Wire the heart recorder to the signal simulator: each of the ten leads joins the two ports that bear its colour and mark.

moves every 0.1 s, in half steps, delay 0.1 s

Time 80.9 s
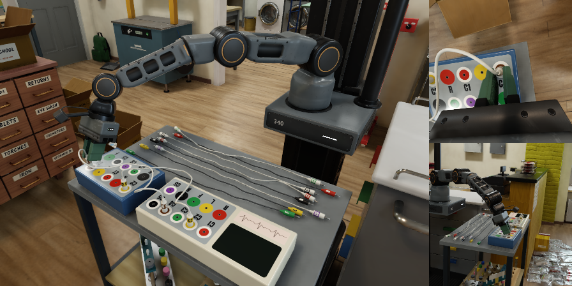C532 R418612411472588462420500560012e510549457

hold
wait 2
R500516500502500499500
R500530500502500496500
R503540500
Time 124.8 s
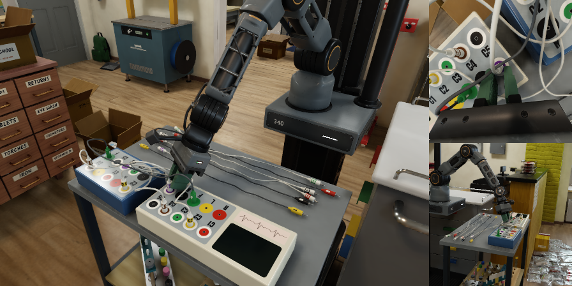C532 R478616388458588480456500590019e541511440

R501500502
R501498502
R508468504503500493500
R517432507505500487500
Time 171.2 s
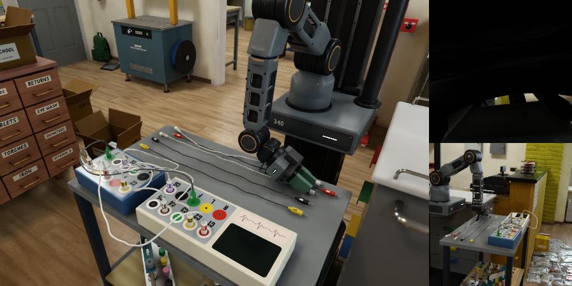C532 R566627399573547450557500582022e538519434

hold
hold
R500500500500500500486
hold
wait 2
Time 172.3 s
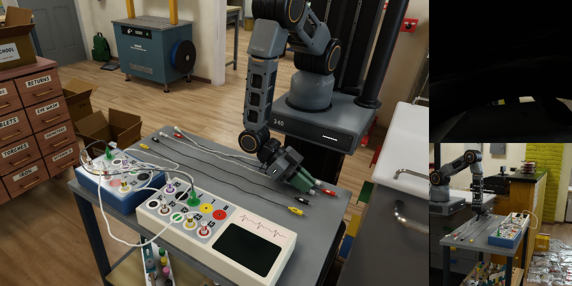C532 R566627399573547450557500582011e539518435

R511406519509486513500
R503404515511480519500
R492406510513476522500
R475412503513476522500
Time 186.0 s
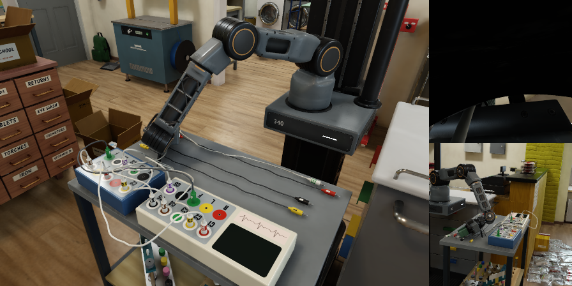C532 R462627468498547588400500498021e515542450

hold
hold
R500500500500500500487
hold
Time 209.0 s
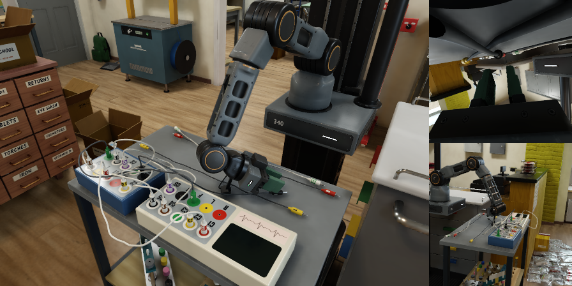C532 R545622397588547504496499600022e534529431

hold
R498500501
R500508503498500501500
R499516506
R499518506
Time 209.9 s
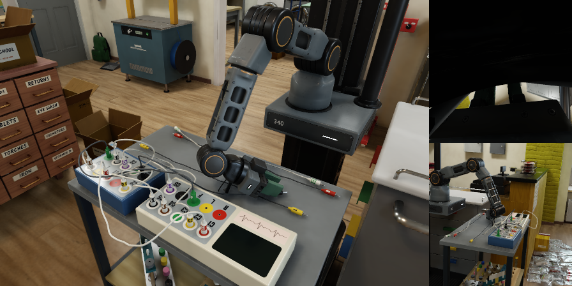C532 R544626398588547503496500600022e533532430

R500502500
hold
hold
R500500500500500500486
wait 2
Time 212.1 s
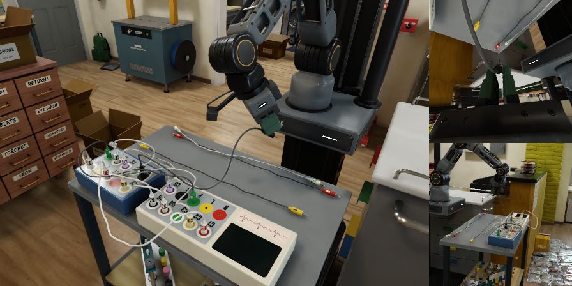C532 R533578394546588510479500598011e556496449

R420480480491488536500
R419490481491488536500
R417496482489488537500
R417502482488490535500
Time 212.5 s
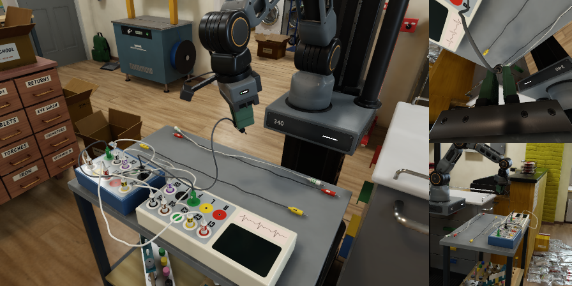C532 R516574390520598506470500595011e556496449

R417508482488490535500
R419516481486488536500
R424528482486488536500
R431544485485488535500
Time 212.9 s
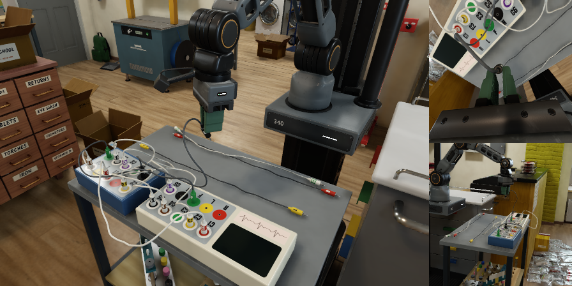C532 R498576386494600497462500593011e553497448

R443566488485490535500
R460582491485492535500
R477596494484496533500
R488604496485498530500
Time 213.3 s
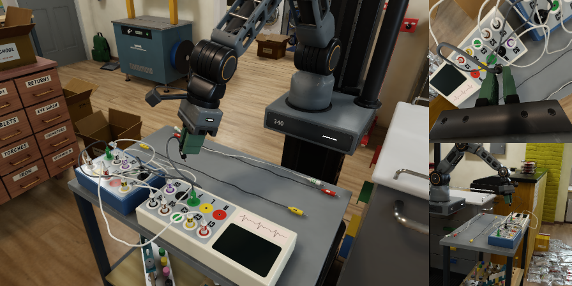C532 R487590383469594486457499590011e551500446

R496596498489498520500
R498578497494498509500
R499546498
R500518500498500501500
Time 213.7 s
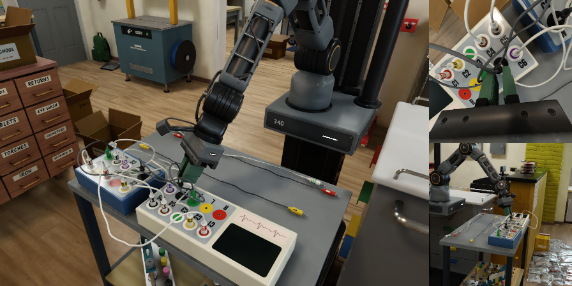C532 R485608383458588479455500589011e547506441

hold
hold
hold
R500504500
R500510500
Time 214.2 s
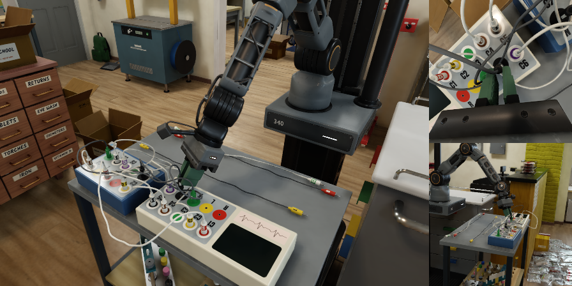C532 R485609382458588479455500589011e546507440

R500514500
R500514500
R500514500
R500514500
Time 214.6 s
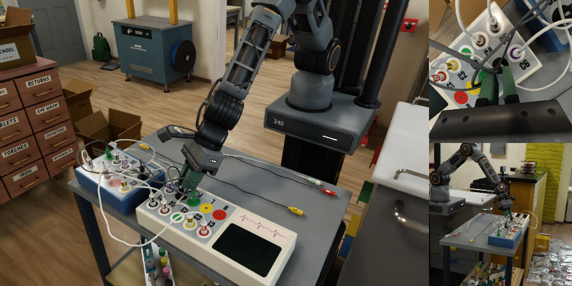C532 R485612383458588479455500590011e546508439

R501516502
R501520502
R501520502
hold
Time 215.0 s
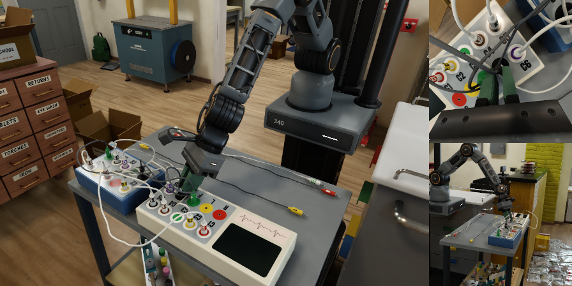C532 R485614382457588478455501589011e545509438

hold
R502520503505500497500
R503530505
R503538505505500494500
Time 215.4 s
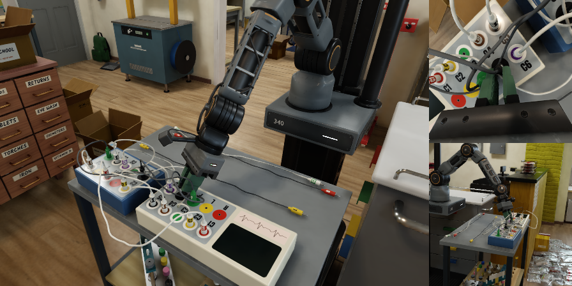C532 R485614382457587478455500590011e545509438

R505544507
R505542507
R505538507
R502522503505502494500
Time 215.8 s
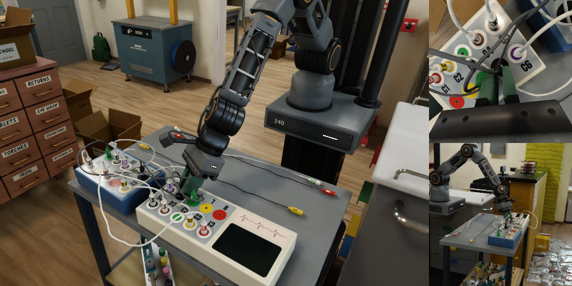C532 R485615382456587478455500589011e544510438

R501506502504502495500
R501504502502500496500
R501504502
hold
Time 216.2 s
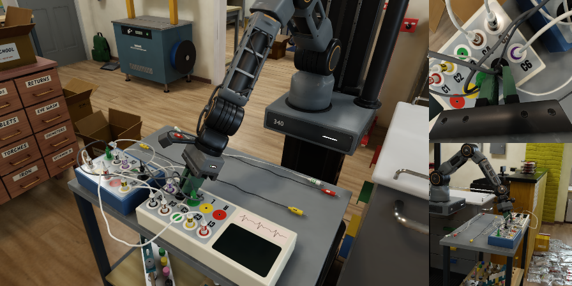C532 R485615382457588479456500590011e545510438

hold
R501498502
R501494502
R501490502
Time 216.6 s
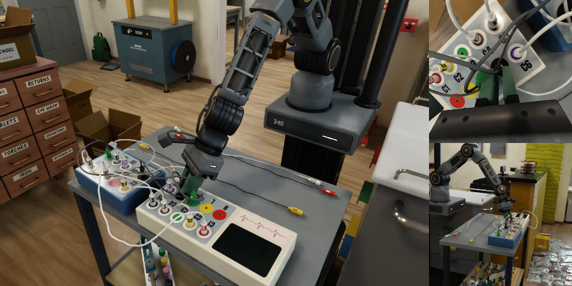C532 R485615382458588479455500590011e545509438

R501486502
R500482500
R500478500
R499476498
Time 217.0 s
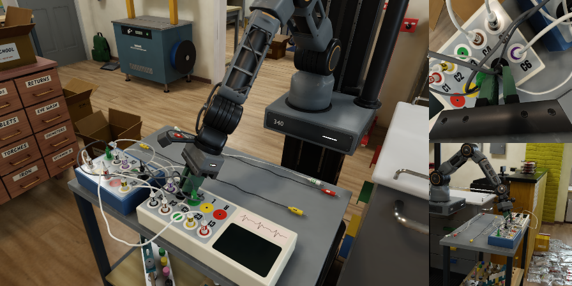C532 R486614383459589480455500590011e545509438

R497478500
hold
R498486501
hold
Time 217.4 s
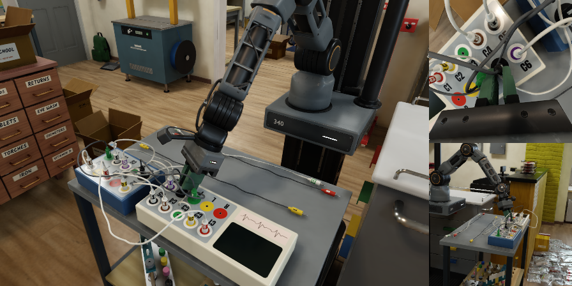C532 R486612382459589479455500589011e546508439

hold
hold
R498492504
R498496504
R497498502
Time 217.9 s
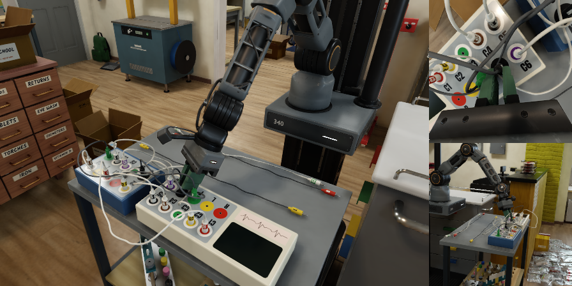C532 R486612382459589479455500589011e546508439

R498496501
R498494501
R498496501
R498498501
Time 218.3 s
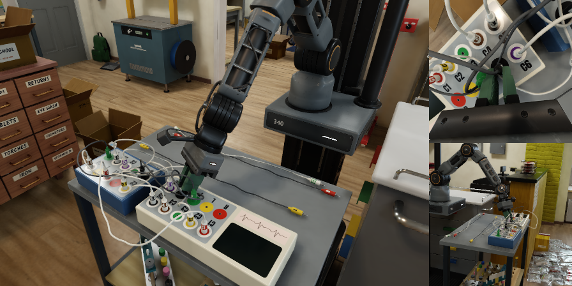C532 R485613382459589479455500590011e545509439

R500498500
R501502502
R501506502
R501508502
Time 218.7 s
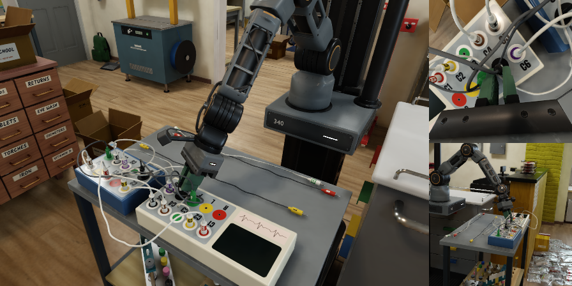C532 R485613382458588479456500590011e545509438

R501510502
R501514502
R501514502
R501512502
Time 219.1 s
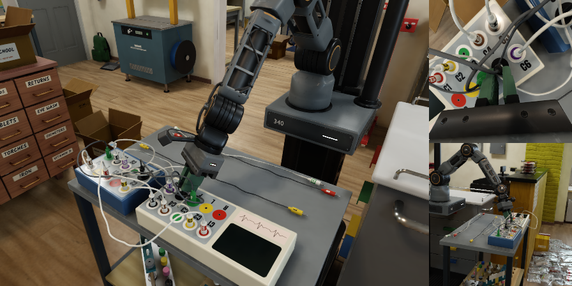C532 R485614382457588479456500590011e545509438

hold
hold
R501502502
R501494502
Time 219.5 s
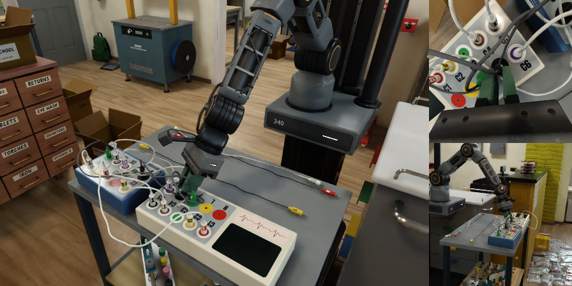C532 R485614382457588478456500590011e545509438

R501486502
R500480500
hold
hold
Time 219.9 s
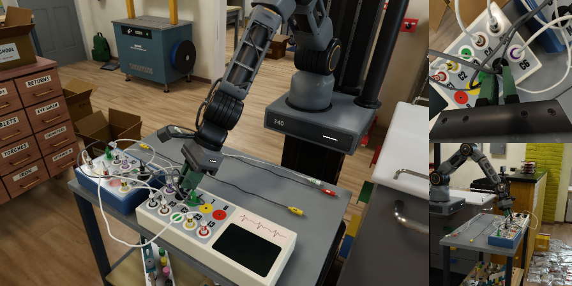C532 R485611382458588479455500590011e546508439

hold
hold
R496502491
R489502484
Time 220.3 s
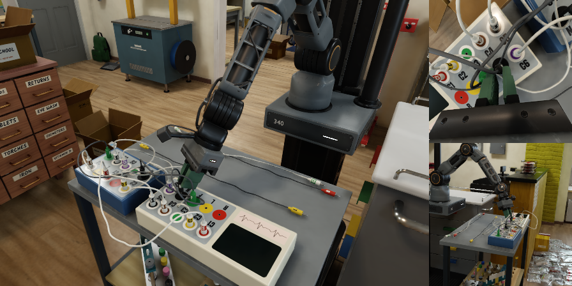C532 R485611382458588479456500590011e546508439

R482502481
R477500482
R484500487
R495498496
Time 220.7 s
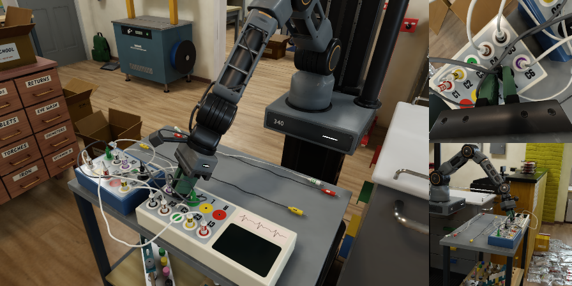C532 R481611378458588479456500590011e544511437

R510498510
R519498521
R522498521
R517498517
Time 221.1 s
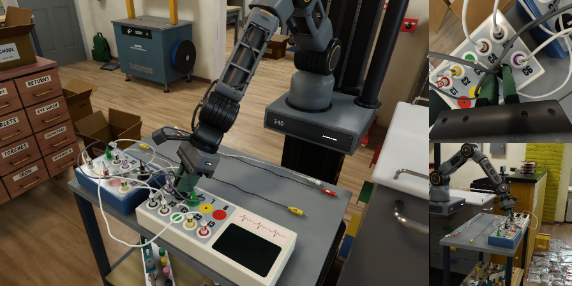C532 R484611381458588479456500590011e545509438

R510500510
R503500505
hold
hold
R500480500500494500500
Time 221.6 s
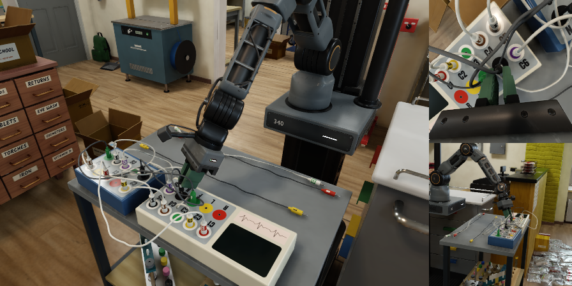C532 R485611383458588479456500590011e546507439

R500458500500488500500
R500436503500478500500
R498424504500470500500
R500422507499466498500
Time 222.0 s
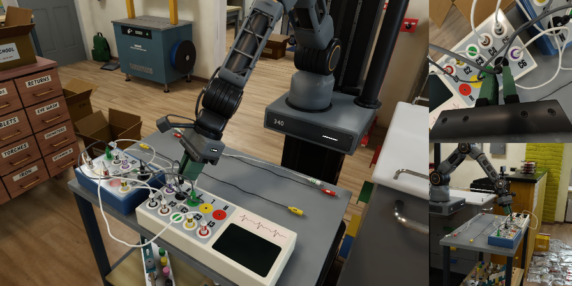C532 R485603383459588475447500585011e548503443

R504432512499464498500
R508456519500462500500
R512484524500462500500
R512518521500466500500
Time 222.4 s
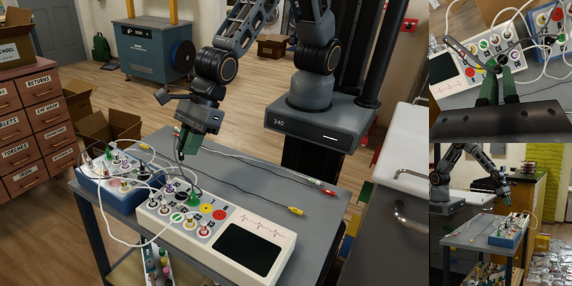C532 R486589386467588465427500569011e552496452

R509544516500472500500
R504566509500480500500
R501576504500490500500
R499570498
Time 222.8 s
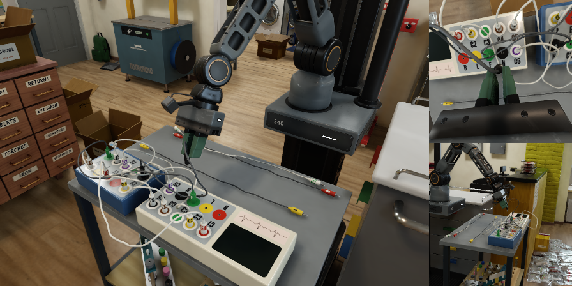C532 R488595389475588460416500554011e548498452

R499556498
R499534498
R499518498
R500508497
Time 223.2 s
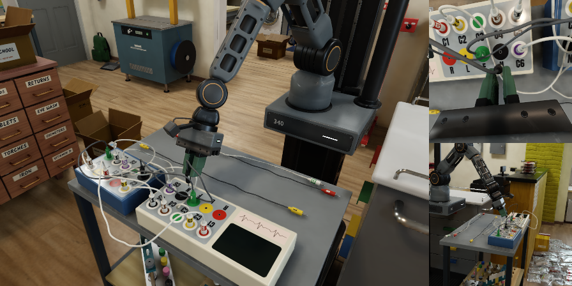C532 R487609389476588459414500551011e543503448

hold
R500500500
hold
R500496500
R500476500
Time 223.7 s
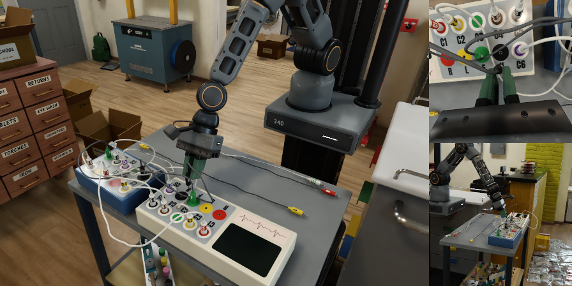C532 R487610389476588459414500551011e543504448

R500452500500498500500
R500424500
R498406497
R494396492
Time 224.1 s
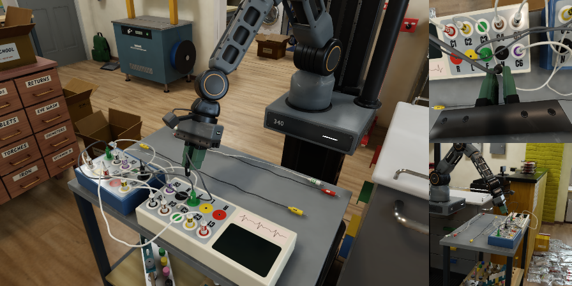C532 R487600389476588459414500551011e547499451

R488394486
R479394480
R470400475
R459414463
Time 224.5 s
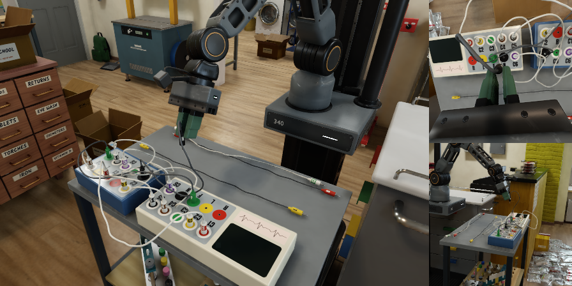C532 R485577386476588459414500551011e553494456

R450434452
R439468445
R437502444
R445540453
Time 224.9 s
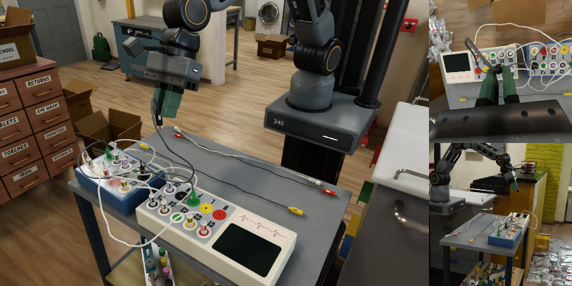C532 R475563376476588459414500550011e548498452

R461568469
R482582488
R501582504
R520564518
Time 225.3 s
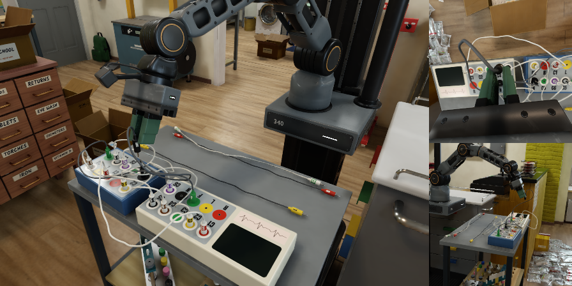C532 R466576369476588459414500550011e539509444

R530544525
R523520518
hold
R500502500502500499500
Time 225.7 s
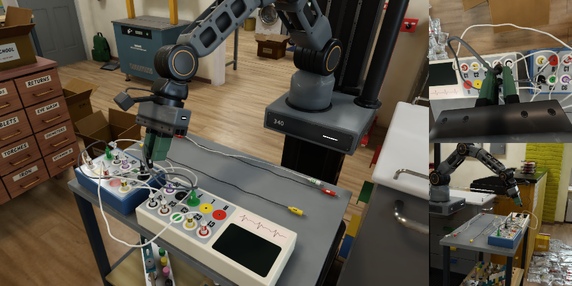C532 R470586373476588458414500551011e540507445

R500500500
hold
R502500503500502500500
R516500516500510500500
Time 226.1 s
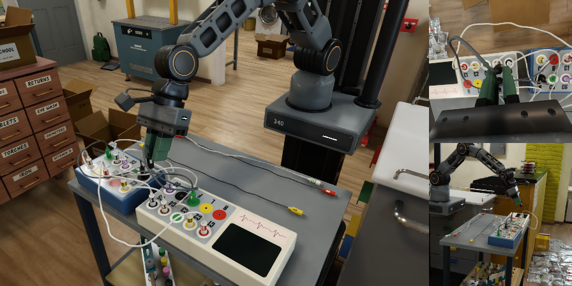C532 R471586373476588459414500551011e540507445

R532500532500520500500
R548504544500528500500
R554514550501534502500
R551528545501532502500
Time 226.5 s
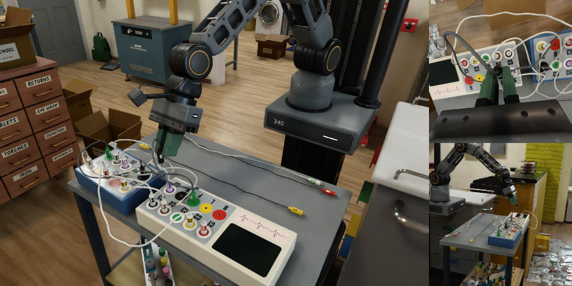C532 R477586379471588462421500562011e546501449

R542542536500524500500
R528560522500516500500
R515572511502508499500
R507574503502504499500
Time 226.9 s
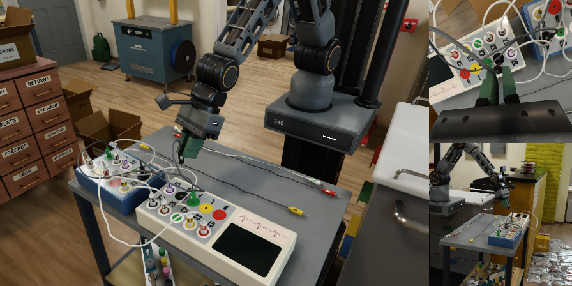C532 R486595387464588468434500575011e550498450

R500564497
R500548497
R500532497
hold
